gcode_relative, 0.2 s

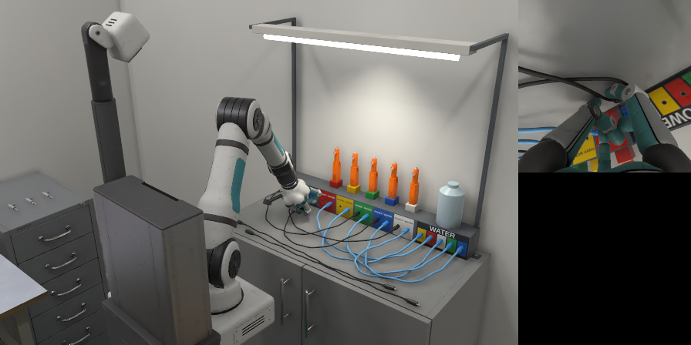R 659 236 17, 49 3 -87, 87 6 49, 39, tips 0 28 100, 14 -6 146, 16 22 108, -16 22 108, -13 -4 147. Base. Camera -586 -856 875, 63 67 -39, 72 -70 -3

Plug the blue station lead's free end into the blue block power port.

M100 (index) -0.5 3.2 1.5
M100 (little) 0.2 -1.0 -1.0
